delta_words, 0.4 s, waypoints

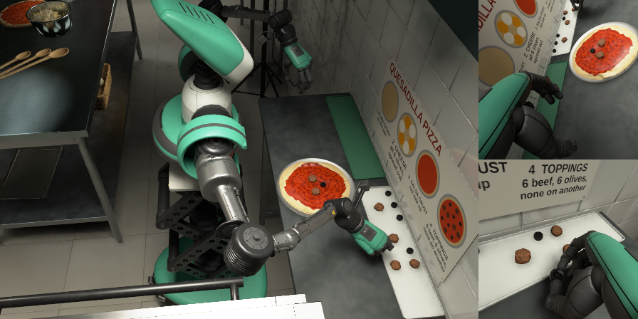R 406 1121 700, 29 91 30, 73 -1 -68, 6, tips 17 31 107, 18 61 108, 7 43 72, -10 41 64, -22 40 58. L 190 927 1227, 1 100 1, -66 0 76, 62, tips 15 -8 124, 24 -85 125, 6 -86 125, -9 -40 66, -21 -39 59. Base. Camera 1162, 0 73 68, 100 1 0

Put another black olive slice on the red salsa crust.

R left 60 down 1 away 80 tipnear 1 ccw 18 tipleft 1 close 1t500500499i500499499m500500500r500499501l500500501 L right 0 close 1t500500500i500500500r500500500l501500500
